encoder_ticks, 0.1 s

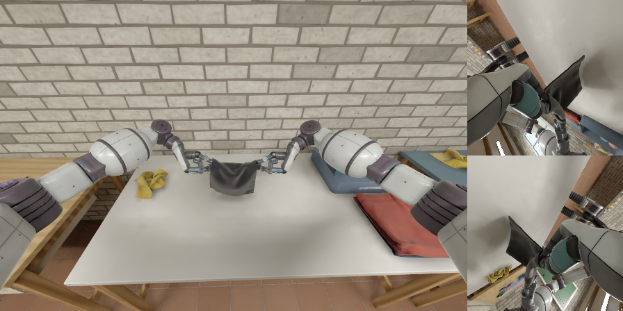R joints 81 41 -68 72 131 -90 154, 735 -122 1017, 9 98 -18, -82 -3 -57, 0, tips 19 48 152, 25 69 153, 9 56 81. L joints 82 40 -69 72 131 -90 154, 736 104 1018, 7 -98 -17, 82 -4 57, 0, tips 19 -48 152, 25 -70 154, 9 -56 81. Torso joints 517. Base. Head 0 38. Camera 177 0 1502, 79 0 -62, 0 -100 0
2971,2519,1279,2868,3542,1019,3799,0,19,48,152,25,69,153,9,56,81,2980,2502,1267,2864,3543,1022,3798,0,19,-48,152,25,-70,154,9,-56,81,517,0,0,2048,2047,2480

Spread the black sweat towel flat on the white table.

2959,2535,1273,2900,3543,1030,3825,0,22,50,151,24,67,153,9,56,81,2976,2520,1248,2892,3554,1039,3820,0,22,-50,151,24,-69,153,9,-56,81,516,0,0,2048,2047,2480
